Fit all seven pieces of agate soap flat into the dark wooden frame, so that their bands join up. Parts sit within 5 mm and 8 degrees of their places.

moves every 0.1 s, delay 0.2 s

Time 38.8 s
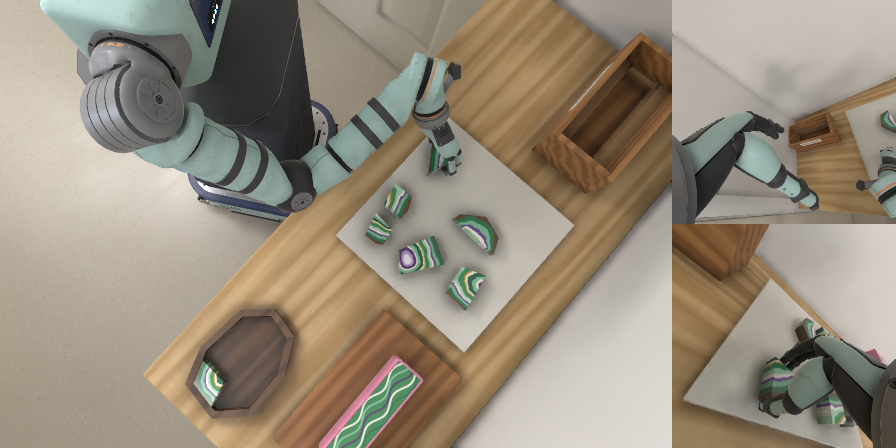C581 R547752325500600500551500414047t513509605i518569605m503569605e475719300 L549636353500600500402499520081t513510603i518411604m503410605e510604430

Rt500506500i500496500m500498500
Rt500512499i500493499m500497499
Rt501514498i500492499m500496499
Rt501515498i499491499m500494499
R499494500
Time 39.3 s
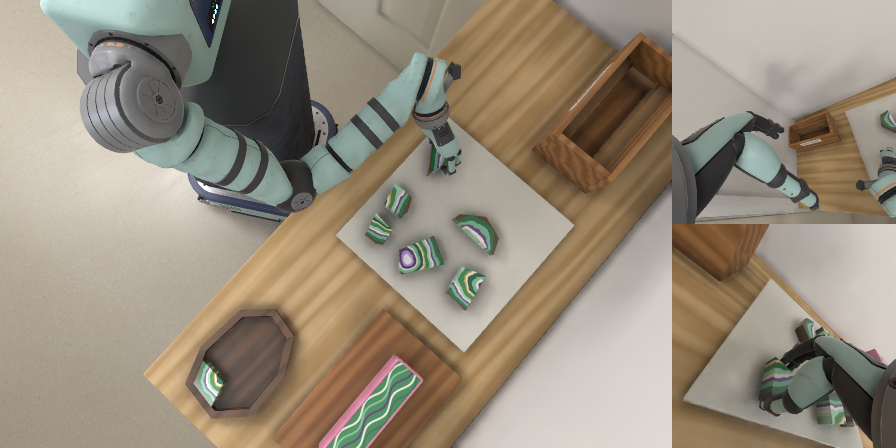C581 R547752325500600500551500414044t513511605i518567605m503568605e475719300 L549636353500600500402499520081t513510603i518411604m503410605e510604430

R499488500
R499481501
R498476501
R498479500
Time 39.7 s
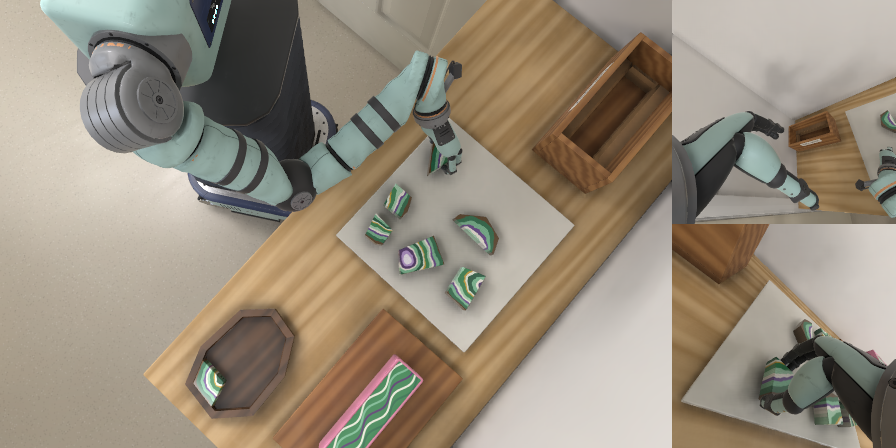C581 R547747325500600500551500414044t513511605i517567605m503568605e475720302 L549636353499600500402499520081t513510603i518411604m503410605e510604430

R499485500
R499491500
R499496500
hold
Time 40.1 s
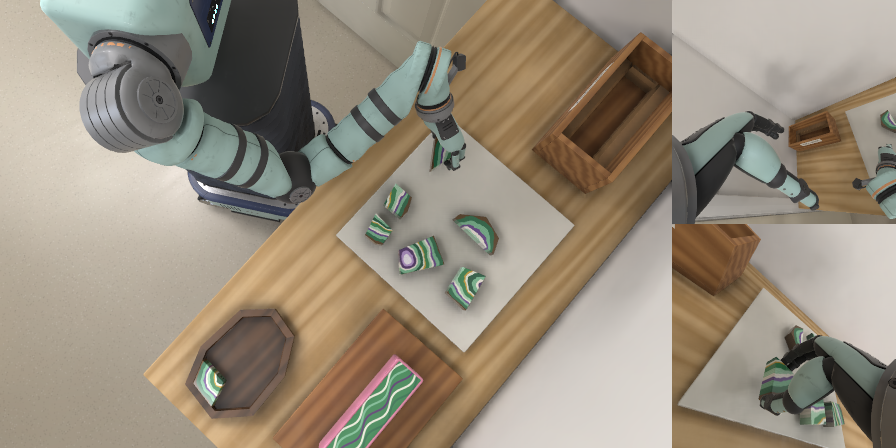C581 R547741325500600500551500414044t513511605i517567605m503568605e475720305 L549636353500600500402499520081t513510603i518411604m503410605e510604430

hold
R497491497500499500500e501499496
R492483493500496500500e497501494
R482482482500493500500e486507485
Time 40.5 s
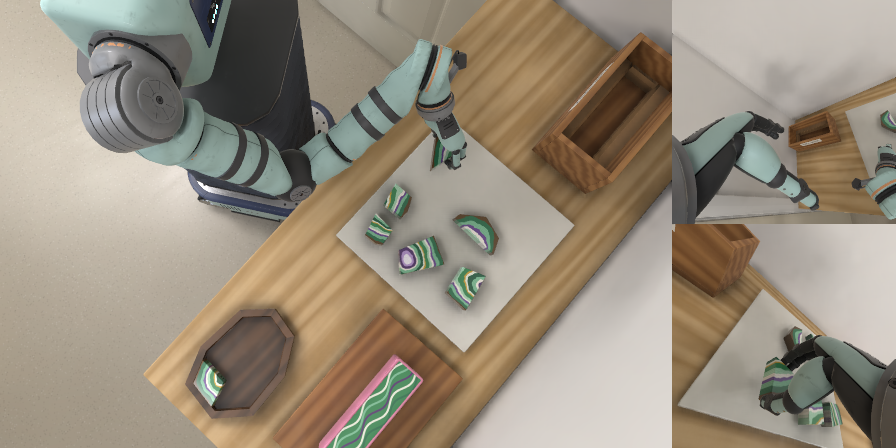C581 R546740324500600500552500414044t513511605i517567605m503568605e475720305 L549636353499600500402499520081t513510603i518411604m503410605e510604430

R472485470500490500500e476511472
R464491461500487500500e468508454
R460497455500484500500
R459500454499482501500
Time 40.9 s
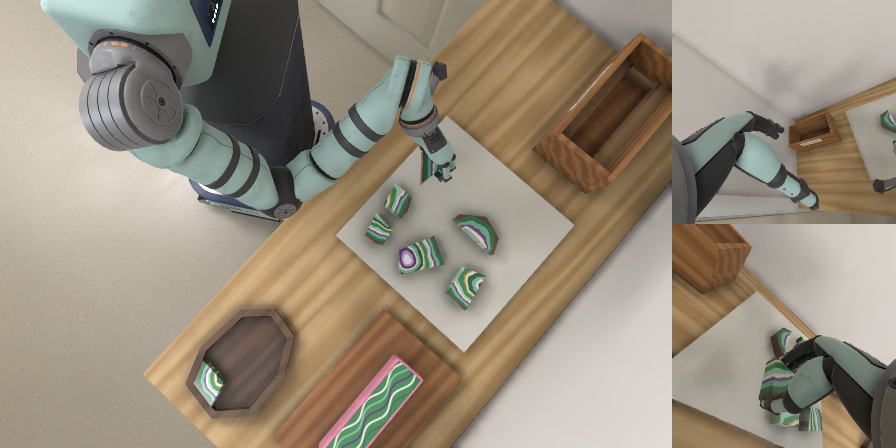C581 R536734312501600500564500423044t513511605i517567605m503568605e465724292 L549636353499600500402499520081t513510603i518411604m503410605e510604430

R459501454499481501500
R459501455500480501500
R458500455500479501500t499514498i500491499m501494499
R459499456500478501500
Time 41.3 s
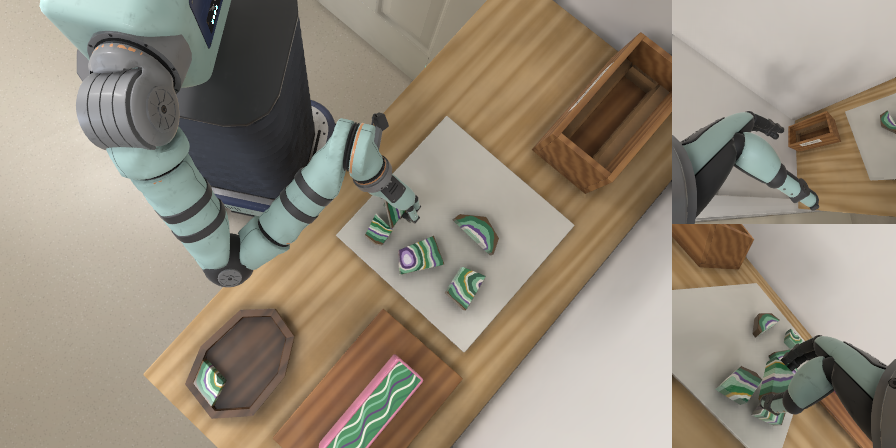C581 R516735289500600500586500448044t513511605i517567605m503568605e442715261 L549636353499600500402499520081t513510603i518411604m503410605e510604430

R459499456500478501500
R459500456500478500500
R459500457500477500500e436442491
R460499457500477500500e448444499
